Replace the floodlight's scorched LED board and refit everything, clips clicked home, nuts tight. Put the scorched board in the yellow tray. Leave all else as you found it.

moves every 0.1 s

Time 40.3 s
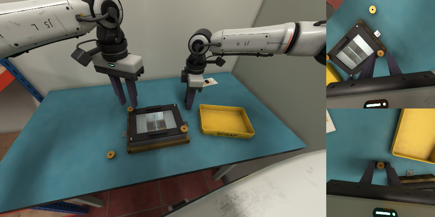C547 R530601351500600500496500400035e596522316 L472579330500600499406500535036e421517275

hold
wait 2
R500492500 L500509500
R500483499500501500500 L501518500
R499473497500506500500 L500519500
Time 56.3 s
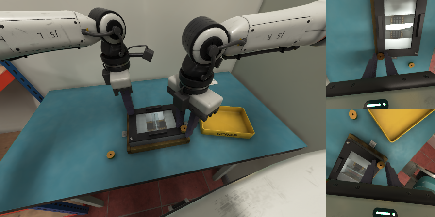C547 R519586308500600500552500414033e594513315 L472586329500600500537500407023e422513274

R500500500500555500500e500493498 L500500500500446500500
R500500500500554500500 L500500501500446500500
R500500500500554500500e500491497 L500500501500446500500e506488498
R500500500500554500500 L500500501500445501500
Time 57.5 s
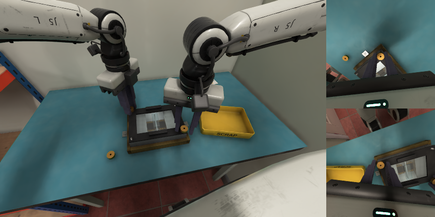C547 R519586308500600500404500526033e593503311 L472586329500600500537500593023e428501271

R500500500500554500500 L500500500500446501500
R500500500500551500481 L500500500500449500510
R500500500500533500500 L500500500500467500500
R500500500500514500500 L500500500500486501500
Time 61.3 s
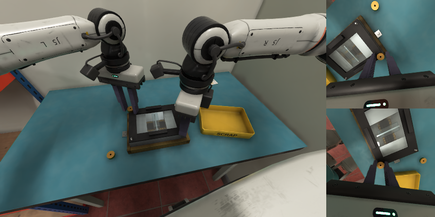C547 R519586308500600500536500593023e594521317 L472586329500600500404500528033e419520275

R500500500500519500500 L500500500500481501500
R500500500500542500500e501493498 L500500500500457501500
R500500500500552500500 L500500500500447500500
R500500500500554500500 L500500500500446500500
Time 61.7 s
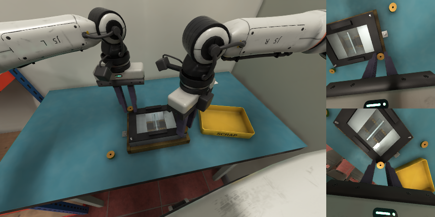C547 R519586308500600500567500574033e594519316 L472586329500600500400500491023e420519275

R500500500500555500500 L500500500500446500500e502491499
R500500500500555500500 L500500500500445500500
R500500500500554500500e500493498 L500500500500445500500
R500500500500554500500 L500500500500446500500
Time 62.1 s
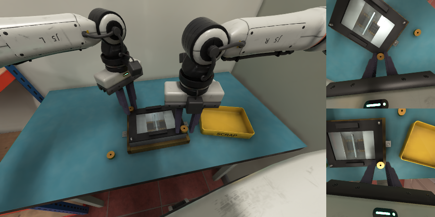C547 R519586308500600500599500490033e594516316 L472586329500600500448500414023e421516275

R499500500500554501500e501493497 L500500500500446500500
R500500500500554501500 L500500500500446500500
R500500500500554500500 L500500500500446500500
R500500500500555500500e500492498 L500500500500445500500e504490498
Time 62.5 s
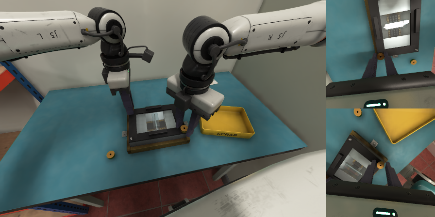C547 R519586308500600500560500420033e594514315 L472586329500600500527500404023e421513274

R500500500500555500500 L500500500500445500500
R500500500500554500500 L500500500500446501500
R500500500500554501500e500493497 L500500501500446501500
R500500500500554501500 L500500501500446500500
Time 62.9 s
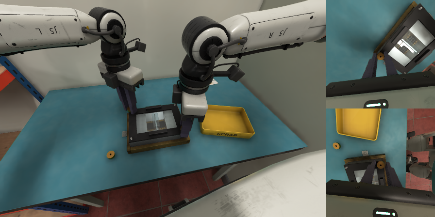C547 R519586308500600500482500402033e594510314 L472586329500600499589500455023e423509273

R500500500500554500500 L500500501501445500500
R500500500500554500500e499491497 L500500501500445500500
R500500500500555500500 L500500501500446500500
R500500500500555500500 L500500501501446501500
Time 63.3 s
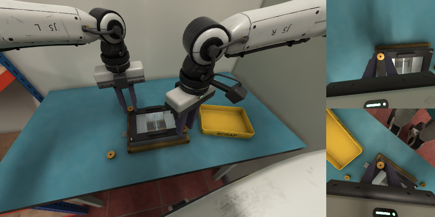C547 R519586308500600500415500447033e593507313 L472586329500600500593500535023e425506273

R500500500500554500500e499491496 L500500501500446501500e508487496
R500500500500554500500 L500500500500446501500
R500500500500554500500 L500500500500445501500
R500500501500554500500e499490496 L500500500500445501500
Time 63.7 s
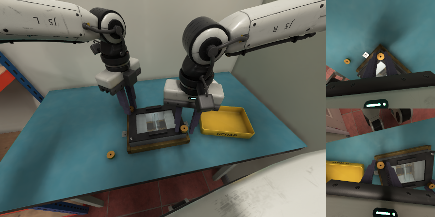C547 R519586308500600500404500526033e593504311 L472586329500600500537500593023e428501271

R500500500500554500500 L500500500500446501500
R500500500500551500481 L500500500500450500510
R500500500500534500500 L500500500500467500500
R500500500500514500500e500495497 L500500500500486501500
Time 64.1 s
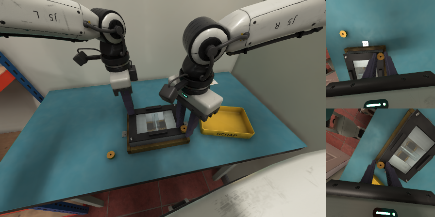C547 R519586308500600500443500582033e592500310 L472586329500600500469500595023e431497270

R500500500500504500500 L500500500500496501500
L500500500500499500500
hold
hold
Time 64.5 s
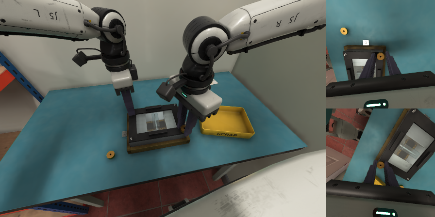C547 R519586308500600500446500584023e592499309 L472586329500600500466500594033e432497270

hold
hold
R500500500500477500500 L500500500500523500500
R500500500500454500500 L500500500500546500500
R500500500500446500500e503509504 L499500500500554500500
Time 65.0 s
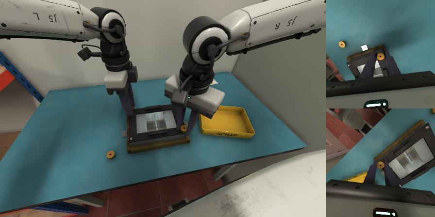C547 R519586308500600500421500561023e592501310 L472586329500600500499500600033e430499270

R500500500500446500500 L500500500500554500500
R500500500500446500500 L500500500500554500500
R500500500500445500500e502508503 L500500500500554500500
R500500500500445500500 L500500500500554500500
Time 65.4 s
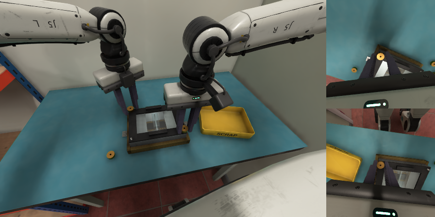C547 R519586308500600500404500473023e593505312 L472586329500600500580500561033e426504272

R500500500500446500500 L500500500500554500500e496507502
R500500500500446500500 L500501500500554500500
R500500500500445500500e501507503 L500500500500554500500
R500500500500445500500 L500500500500554500500
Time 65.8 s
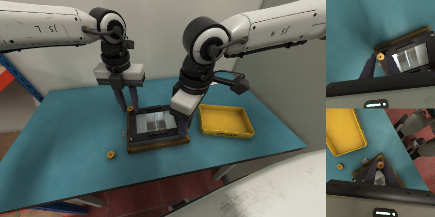C547 R519586308500600500446500416023e594509313 L472586329500600500600500493033e424508273

R500500500500446500500 L500500500500554500500
R500500500500446500500e500506502 L500501500500555500500
R500500500500446500500 L500500501500555500500
R500500500500446500500 L500500500500554500500
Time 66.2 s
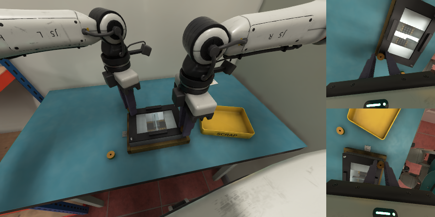C547 R519586308500600500525500403023e594512314 L472586329500600500562500422033e422512274

R500500500500445500500e500505502 L500500500500554500500
R500500500500445500500 L500500500499554500500
R500500500500446500500 L500500500499554500500
R500500500500446500500 L500500500500554500500
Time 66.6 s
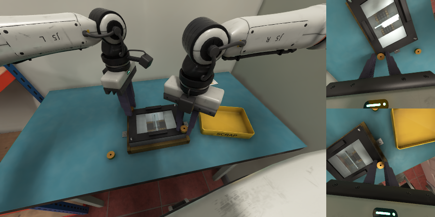C547 R519586308500600500593500462023e594516315 L472586329500600500475500403033e421516275

R500500500500446500500e500504501 L500500500500554500500e498503499
R500500500500446500500 L500500500500554500500
R500500500500445500500 L500500500500554500500
R500500500500445500500e501504501 L500500500500554500500
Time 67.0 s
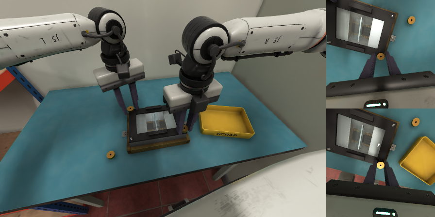C547 R519586308500600500590500543023e594518316 L472586329500600500412500453033e420518275

R500500500500446500500 L500500500500555500500
R500500500500446500500 L500500500500555500500
R500500500500449500510 L500501500500551500481
R500500500500466500500 L500500499500533500500
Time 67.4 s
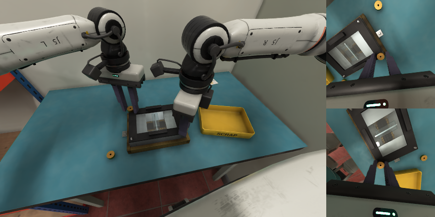C547 R519586308500600500536500593023e594521317 L472586329500600500404500527033e420520275

R500500500500489501500e500499499 L500500500500510501500
R500500500500519501500 L500500500500481501500
R500500500500543500500 L500500500500457500500
R500500500500553500500e499493498 L500500500500447500500e501493498
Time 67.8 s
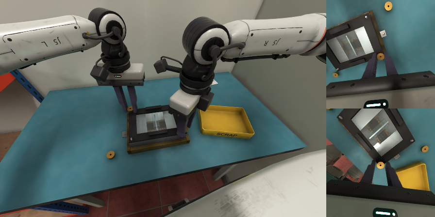C547 R519586308500600500567500574033e594520317 L472586329500600500401500490024e420520275

R500500500500554500500 L500500500500446500500
R500499500500554500500 L500500500500446500500
R499500500499554500500e500494499 L500500500500446500500
R500500500500555500500 L500500500500446500500
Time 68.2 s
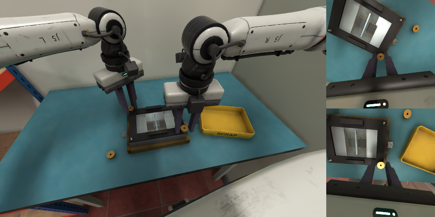C547 R519586308500600500600500501033e594517316 L472586329500600500440500420024e420517275

R501500500500555500500e501492497 L500500500500446500500
R500500500500554501500 L500500500500445500500
R500500500500554501500 L500500500500445500500
R500500500500554500500e500493498 L500500500500446500500e503490498
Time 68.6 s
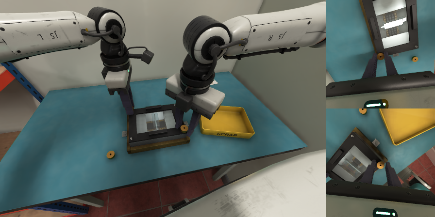C547 R519586308500600500568500427033e594514315 L472586329500600500518500402024e421515274

R500500500500554500500 L500500500500446501500
R499500500500554500500 L500500500500446501500
R500500500499554500500e499492498 L500500501500446500500
R500500500500555500500 L500500501501446500500
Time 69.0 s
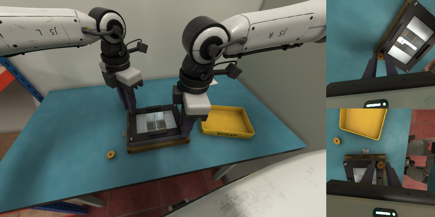C547 R519586308500600500492500400033e594511314 L472586329500600500584500446024e422511274

R500500500500555500500 L500500501501445500500
R500500500500554500500e500493497 L500500501500445500500
R500500500500554500500 L500500501500446501500
R500500500500554500500e500491496 L500500501500446501500e506488497
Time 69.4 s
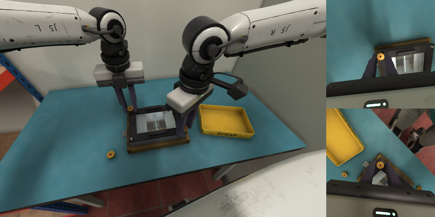C547 R519586308500600500421500438033e593508313 L472586329500600499597500526024e424507273

R500500501500554500500 L500500501501446500500
R500500500500554500500 L500500500500446501500
R500500500500554500500e499491496 L500500500500446500500
R500500500500554500500 L500500500500446500500
